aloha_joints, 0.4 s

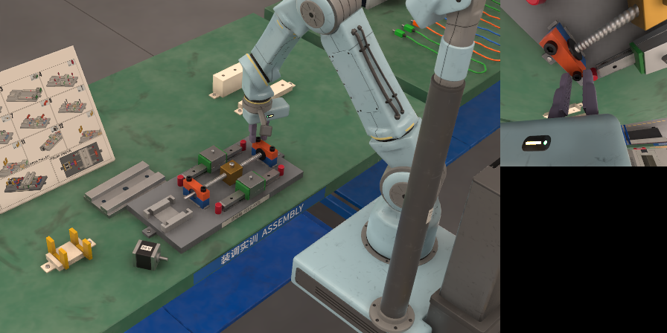R joints -21 29 -21 122 11 37 -4, 477 37 78, 0 1 -100, 34 94 1, 18. Torso joints 526. Base. Camera -554 1141 1217, 53 -56 -63, -70 -71 4
[-0.372, 0.506, -0.366, 2.133, 0.187, 0.645, -0.076, 0.26, 0.526, 0.000, 0.000, 0.000]

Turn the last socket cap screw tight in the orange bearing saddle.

[-0.154, 0.470, -0.088, 2.157, -0.056, 0.597, -0.767, 0.26, 0.526, 0.000, 0.000, 0.000]
